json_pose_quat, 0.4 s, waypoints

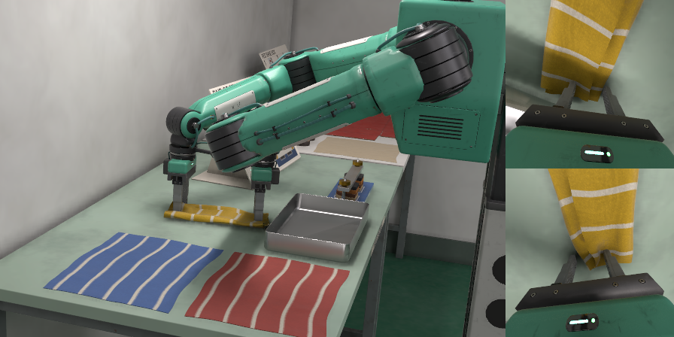R 652 -106 15, 0 4 -100, -11 99 4, 53. L 457 -132 15, 0 3 -100, 26 -96 -3, 53. Base. Camera 57 1608 614, 23 -94 -26, -97 -25 6
{"right": {"position": [0.652, -0.106, 0.015], "rotation": [0.001, -0.054, 0.998, 0.020], "gripper": 0.053}, "left": {"position": [0.457, -0.132, 0.015], "rotation": [0.015, -0.991, -0.132, -0.001], "gripper": 0.053}, "base": [0.000, 0.000, 0.000]}

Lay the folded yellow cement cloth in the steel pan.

{"right": {"position": [0.651, -0.104, 0.013], "rotation": [0.004, -0.054, 0.998, 0.018], "gripper": 0.047}, "left": {"position": [0.457, -0.131, 0.014], "rotation": [0.013, -0.991, -0.132, 0.003], "gripper": 0.048}}
